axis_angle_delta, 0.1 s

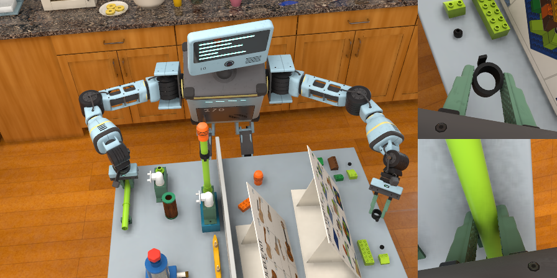R 448 -425 31, -10 -1 -100, 5 -100 0, 23. L 668 541 66, 63 -37 -68, -50 -86 0, 32. Base. Camera 1679 -36 1514, -71 -2 -71, 2 100 -5

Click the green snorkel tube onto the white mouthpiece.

right position: 0.0 0.0 2.0; rotation: 0.65 -0.73 -0.21 0.1; gripper: 0.1
left position: 0.0 0.0 0.0; rotation: 0.35 -0.87 -0.35 0.1; gripper: 3.2
base: 0.0 0.0 0.0
